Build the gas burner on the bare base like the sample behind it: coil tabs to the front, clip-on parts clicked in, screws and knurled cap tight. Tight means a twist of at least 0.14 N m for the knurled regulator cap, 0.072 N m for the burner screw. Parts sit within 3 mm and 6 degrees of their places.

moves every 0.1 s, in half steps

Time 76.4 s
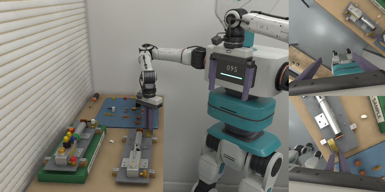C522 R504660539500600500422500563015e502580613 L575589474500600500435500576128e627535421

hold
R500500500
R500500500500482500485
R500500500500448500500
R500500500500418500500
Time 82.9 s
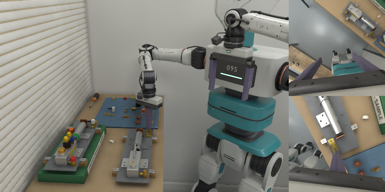C522 R504660539500600500414500551000e502581613 L575589474500600500435500576128e627535421

R498500500500384500500
R500502500500384500500
R500502500500384500500e498496500
R500500500500384500500
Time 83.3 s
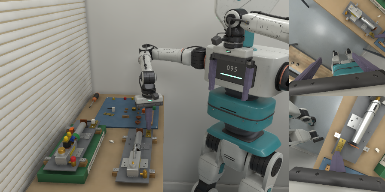C522 R504660539500600500406500467000e502580613 L575589474500600500435500576128e627536421

R500500500500384500500
R500500500500382500500
R500500500500382500500e498496500
R500500500500384500500
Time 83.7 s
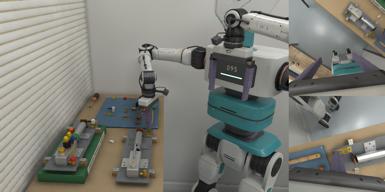C522 R504660539500600500465500406000e501580613 L575589474500600500435500576128e627536421

R500500500500384500500
R500500500498384500500
R500500500498384500500e500494502
R500502500500384500500
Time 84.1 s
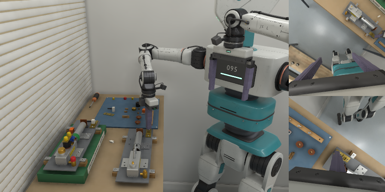C522 R504660539500600500549500413000e502579613 L575589474500600500435500576128e627535421

R500500500500384500500
R500500500500394500500
R500502500500410500500
R500510500500450500500
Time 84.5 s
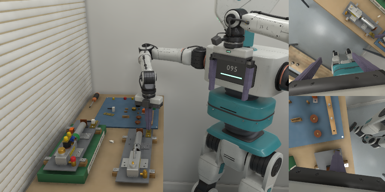C522 R504660539500600500594500467000e501579613 L575589474500600500435500576128e627535421

R500518500500496500500
R500516500500542500500
R500516502500576500500
R500516502500600500500e498500500
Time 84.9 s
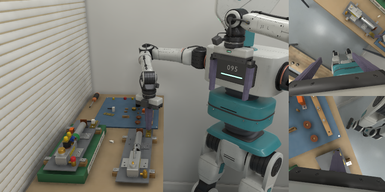C522 R504661539499600500576500435000e501580613 L575589474500600500435500576128e627535421

R500516500500612498500e499500498
R500516500500616498500e498502500
R500516500500618500500e500504502
R500516500500620500500e500506500
